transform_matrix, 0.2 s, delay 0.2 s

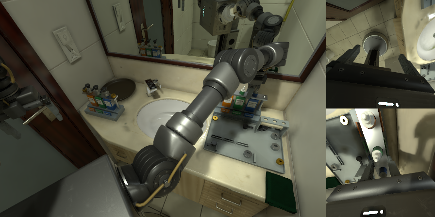R 199 -879 142, 1 0 -100, 57 -82 0, 37. L 386 -22 343, 0 0 -100, 0 -100 0, 110. Base. Camera -101 -212 690, 62 -33 -71, -54 -84 -9
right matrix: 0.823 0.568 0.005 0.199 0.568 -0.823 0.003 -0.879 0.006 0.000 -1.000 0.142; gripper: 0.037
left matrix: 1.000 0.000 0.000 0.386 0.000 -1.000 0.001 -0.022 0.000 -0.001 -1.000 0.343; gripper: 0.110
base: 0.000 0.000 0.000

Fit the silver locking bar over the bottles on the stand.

right matrix: 0.823 0.567 0.005 0.199 0.567 -0.824 0.004 -0.880 0.007 -0.001 -1.000 0.140; gripper: 0.048
left matrix: 1.000 0.000 0.000 0.386 0.000 -1.000 0.001 -0.023 0.000 -0.001 -1.000 0.343
